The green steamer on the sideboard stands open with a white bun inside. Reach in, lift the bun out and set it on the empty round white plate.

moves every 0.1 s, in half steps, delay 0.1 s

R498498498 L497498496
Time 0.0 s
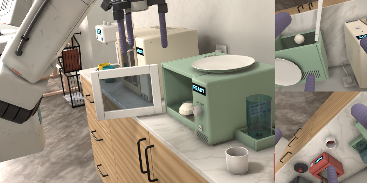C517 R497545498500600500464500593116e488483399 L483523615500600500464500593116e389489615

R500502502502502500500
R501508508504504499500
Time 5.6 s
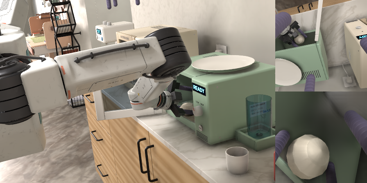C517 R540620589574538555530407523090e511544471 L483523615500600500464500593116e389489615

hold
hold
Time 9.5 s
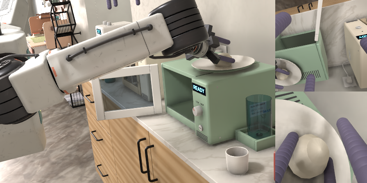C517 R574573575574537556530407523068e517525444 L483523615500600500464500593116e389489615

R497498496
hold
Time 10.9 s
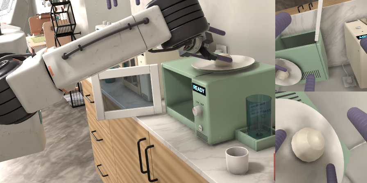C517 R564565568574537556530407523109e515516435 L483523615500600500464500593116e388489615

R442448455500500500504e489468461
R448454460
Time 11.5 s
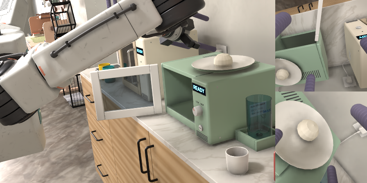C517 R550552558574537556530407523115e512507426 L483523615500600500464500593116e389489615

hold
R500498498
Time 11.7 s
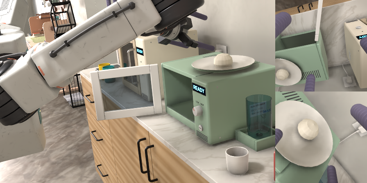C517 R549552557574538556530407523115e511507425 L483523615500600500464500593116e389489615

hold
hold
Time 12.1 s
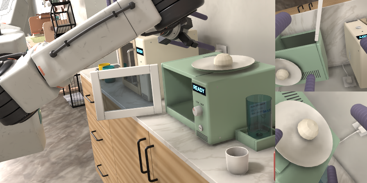C517 R550552557574538556530407523115e511507426 L483523615500600500464500593116e389489615

hold
hold
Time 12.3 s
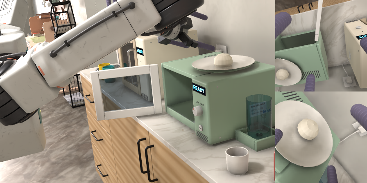C517 R550552557574538556530407523115e511507426 L483523615500600500464500593116e389489615

hold
hold
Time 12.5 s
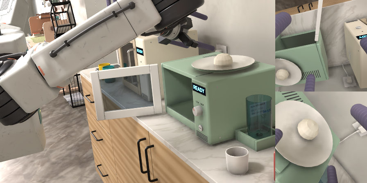C517 R550552557574538556530407523115e511507426 L483523615500600500464500593116e389489615

hold
hold
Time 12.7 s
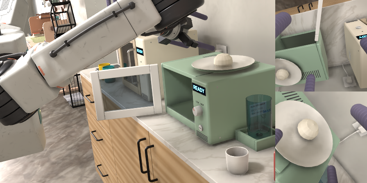C517 R550552557574538556530407523115e511507426 L483523615500600500464500593116e389489615

done
